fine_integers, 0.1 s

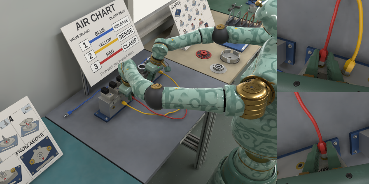R 611 51 67, 14 22 -97, -2 98 22, 17. L 610 204 68, 9 -21 -97, 1 98 -21, 17. Base. Camera -86 1030 1043, 47 -59 -66, -79 -62 0
61081,5089,6730,-36,29839,3322,1671,61029,20356,6828,-37,30386,-3159,1672,0,0,0

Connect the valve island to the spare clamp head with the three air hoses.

62202,5042,6689,-19,29717,3305,0,62137,20408,6785,-101,30263,-3163,0,-21,-2,-1
